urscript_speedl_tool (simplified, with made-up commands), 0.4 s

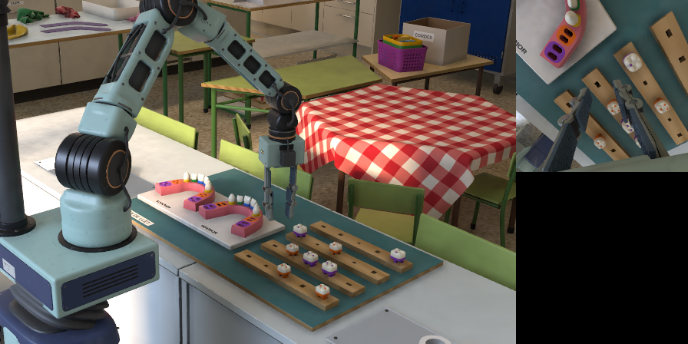R 69 766 1689, 0 100 -1, 94 0 34, 38. Base. Camera 882, 1 37 93, 100 -2 0

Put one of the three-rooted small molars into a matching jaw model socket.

speedl(in_tool([-0.130, 0.016, 0.034, -0.01, 0.02, -0.70]), a=5)
rq_move(185)
set_base([0.000, 0.000, 0.000])
